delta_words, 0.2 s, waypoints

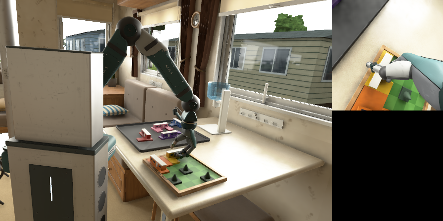R 77 419 876, -57 80 -19, 76 60 26, 0, tips 75 37 109, 21 41 116, 5 43 114. Base. Camera 449, 2 25 97, 100 -7 0

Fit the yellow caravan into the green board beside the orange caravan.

R right 1 near 1t500500500 B500500500
